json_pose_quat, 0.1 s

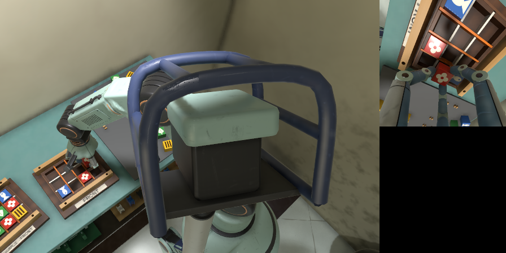R 404 250 69, 1 0 -100, 100 5 1, 35, tips 0 -24 146, 22 12 146, -23 13 146. Base. Camera -106 386 1132, 32 -41 -85, -64 -76 12
{"arm": {"position": [0.404, 0.250, 0.069], "rotation": [0.004, 0.690, 0.724, 0.001], "gripper": 0.035, "thumb": [0.000, -0.024, 0.146], "index": [0.022, 0.012, 0.146], "middle": [-0.023, 0.013, 0.146]}, "base": [0.000, 0.000, 0.000]}

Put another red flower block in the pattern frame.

{"arm": {"position": [0.404, 0.250, 0.064], "rotation": [0.004, 0.690, 0.723, 0.001], "gripper": 0.020, "thumb": [0.000, -0.018, 0.144], "index": [0.013, 0.009, 0.143], "middle": [-0.013, 0.009, 0.142]}}
